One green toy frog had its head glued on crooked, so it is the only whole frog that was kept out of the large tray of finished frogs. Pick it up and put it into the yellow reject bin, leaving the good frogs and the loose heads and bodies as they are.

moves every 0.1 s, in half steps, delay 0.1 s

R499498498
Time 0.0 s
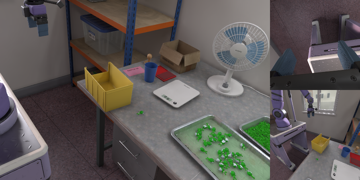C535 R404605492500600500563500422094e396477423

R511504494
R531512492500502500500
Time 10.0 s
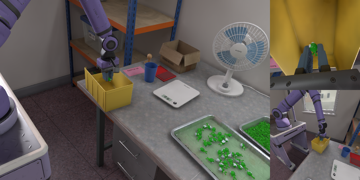C535 R477669503500600499420500440014e434528482

R499570498
R497558499
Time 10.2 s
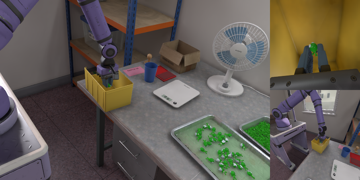C535 R477678503500600499420500440014e438535484

R497544499
R499532498
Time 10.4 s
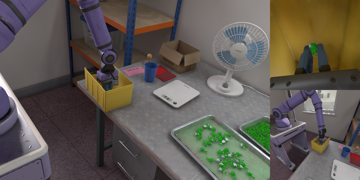C535 R477684503500600499420500440014e440539485

R500518500
R500510500
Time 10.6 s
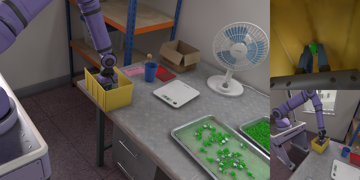C535 R477687503501600499420500440014e441540486

hold
hold
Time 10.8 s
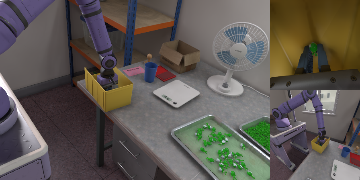C535 R477688503500600499420500440014e441541486

R497502499500500500532
hold
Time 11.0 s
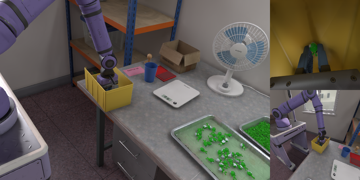C535 R477688503500600499420500440014e441541486

hold
R499498498
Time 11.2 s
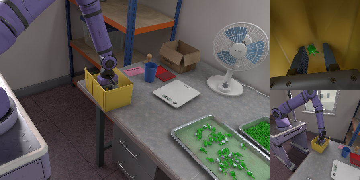C535 R477689503500600499420499440046e441542486

R499490498
R499476498
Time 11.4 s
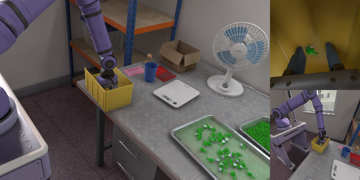C535 R477689503500600499420500440046e441542486

R500454500
R498436501
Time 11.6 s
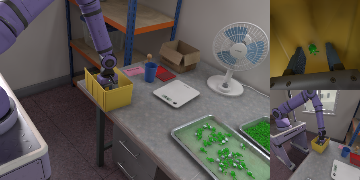C535 R477685503500600499420500440046e439538485

R498418501
R497406499
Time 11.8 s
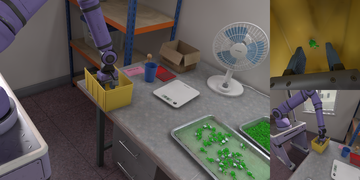C535 R477680503500600499420500440046e438535484

R497402503
R490402509
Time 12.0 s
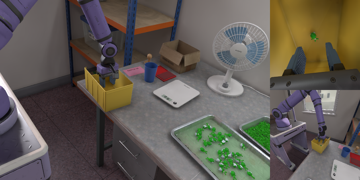C535 R477667504500600499420500440046e431524480

R483408518
R481424525
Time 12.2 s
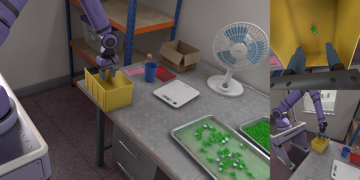C535 R476659504500600499420500440046e427520479

R481442525
R484454522
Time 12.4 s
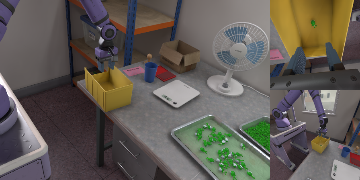C535 R474651507500600499420500440046e422515477

R488472514
R494486506
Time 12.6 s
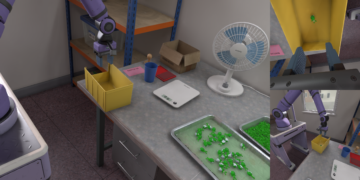C535 R472645510500600499420500440046e417512476

hold
hold
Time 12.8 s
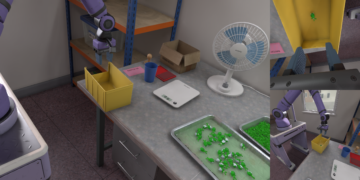C535 R472645511500600499420500440046e417512476

hold
hold
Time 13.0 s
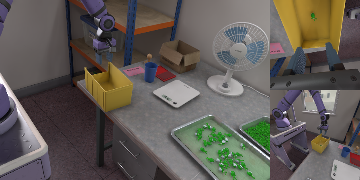C535 R471645511500600499420500440046e417512476

hold
R499500496
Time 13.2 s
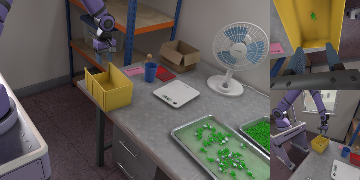C535 R471645511500600499420500440046e417512476

hold
hold
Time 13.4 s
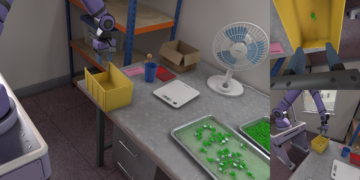C535 R471645510500600499420500440046e417512476

hold
hold
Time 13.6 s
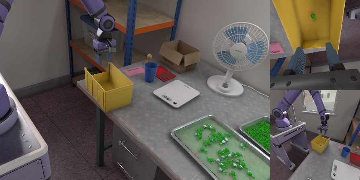C535 R471645510500600499420500440046e417512476

hold
hold
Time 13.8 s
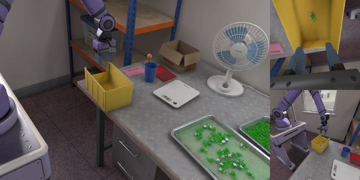C535 R471645510500600499420500440046e417512476

hold
hold
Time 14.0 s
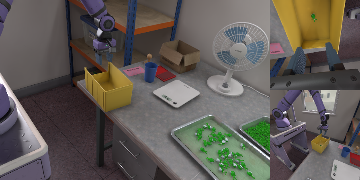C535 R471645510500600499420500440046e417512476

hold
hold
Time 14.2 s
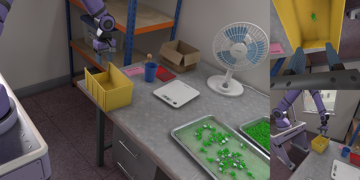C535 R471645510500600499420500440046e417512476

hold
hold
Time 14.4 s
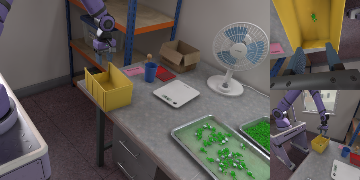C535 R471645510500600499420500440046e417512476

hold
hold
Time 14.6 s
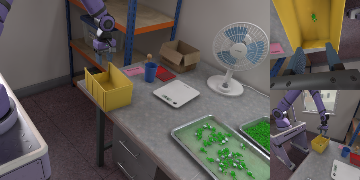C535 R471645510500600499420500440046e417512476

hold
hold
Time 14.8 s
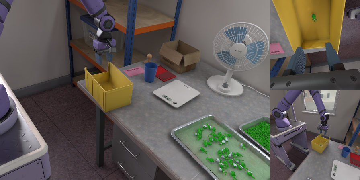C535 R471645510500600499420500440046e417512476

done
